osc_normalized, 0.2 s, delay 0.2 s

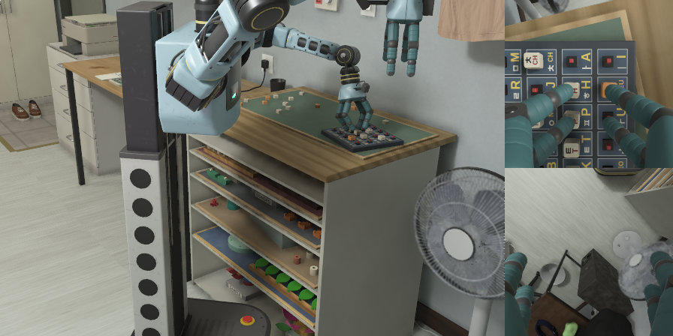R 492 -240 397, 0 0 -100, 0 100 0, 112, tips 19 -66 131, 19 66 131, -19 66 131, -19 -66 131. L 443 355 64, 19 -29 -94, -85 -53 -1, 28, tips 19 22 131, 19 -22 131, -19 -22 131, -19 22 131. Base. Camera 377 -1387 636, -14 91 -39, 99 15 1

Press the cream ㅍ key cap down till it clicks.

[-0.002, -0.007, -0.001, 0.000, 0.000, 0.000, -1.00, 0.000, 0.000, 0.000, 0.000, 0.000, 0.000, 0.000, 0.000, 0.000, 0.000, 0.000, 0.000, -0.003, -0.006, -0.015, 0.000, 0.000, 0.000, 0.50, 0.000, 0.000, 0.000, 0.000, 0.000, 0.000, 0.000, 0.000, 0.000, 0.000, 0.000, 0.000, 0.000, 0.000, 0.000]
